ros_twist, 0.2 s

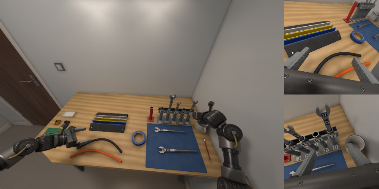R 652 -309 214, 70 -2 -71, -3 -100 0, 80. L 444 434 135, 62 -58 -53, -64 -76 9, 110. Base. Camera 135 12 789, 76 11 -64, 14 -99 0

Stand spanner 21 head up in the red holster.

right_twist: {linear: {x: 0.000, y: 0.000, z: 0.000}, angular: {x: 0.00, y: 0.00, z: 0.00}}
right_gripper: {position: 0.080}
left_twist: {linear: {x: 0.003, y: -0.030, z: 0.000}, angular: {x: -0.06, y: 0.10, z: 0.07}}
left_gripper: {position: 0.110}
cmd_vel: {linear: {x: 0.000, y: 0.000}, angular: {z: 0.00}}
